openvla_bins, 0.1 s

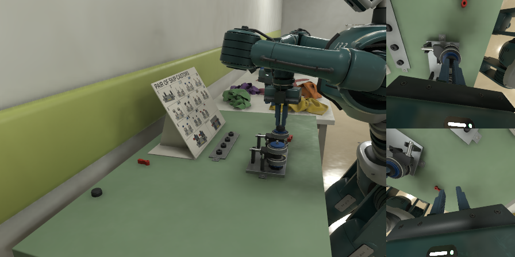R 306 -106 1122, 4 94 34, -42 -29 86, 27. L 300 -22 975, 4 94 34, 86 14 -48, 9. Base. Camera 1290, -4 -94 -34

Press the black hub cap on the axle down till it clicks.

128 128 128 128 128 128 62 128 131 129 128 128 128 22 128 128 128
